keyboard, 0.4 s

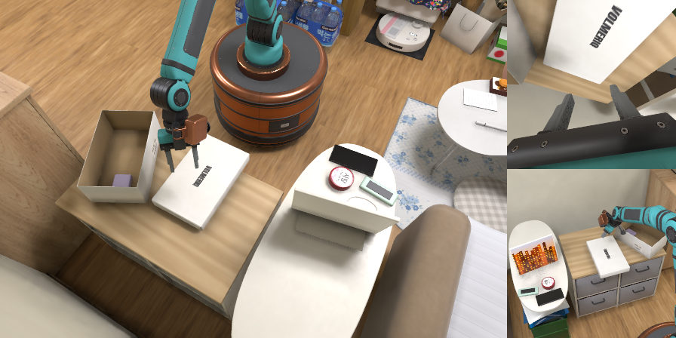R -208 861 519, 5 89 -46, 97 6 23, 61. Camera 1580, 0 86 51, 100 0 0

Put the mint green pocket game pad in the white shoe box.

> d95 r5 s9 i4 q5 j2
